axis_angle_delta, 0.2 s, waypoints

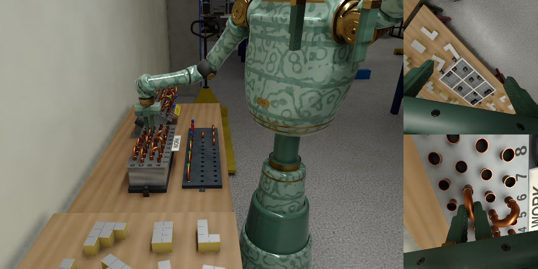R 378 -472 149, 0 1 -100, -84 55 1, 12. L 413 415 636, 0 0 -100, -1 100 0, 110. Base. Camera 848 739 727, -47 -77 -43, -85 53 -2

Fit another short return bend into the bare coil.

right position: 0.0 0.0 -0.1; rotation: 0.44 0.90 0.08 0.3; gripper: 2.7
left position: 0.1 -0.2 0.1; rotation: 0.91 0.41 -0.01 0.1
base: 0.0 0.0 0.0
